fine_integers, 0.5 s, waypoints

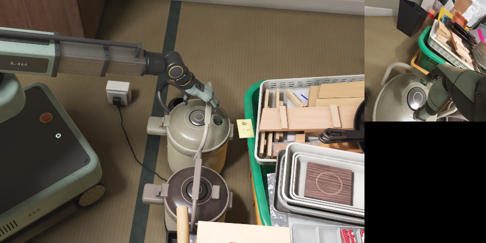R 657 -293 372, -8 7 -99, 74 -66 -11, 78, tips 15 0 124, 21 94 125, 4 93 125, -12 94 122. Camera -2 -1092 1759, 34 46 -82, 81 -58 1
65670,-29333,37163,-27758,-12470,695,7849,1492,15,12439,2102,9398,12538,403,9329,12529,-1244,9377,12164

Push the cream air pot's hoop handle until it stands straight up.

63337,-27309,37779,-28170,-12659,321,7812,1513,67,12437,2105,9234,12616,400,9269,12529,-1248,9401,12165
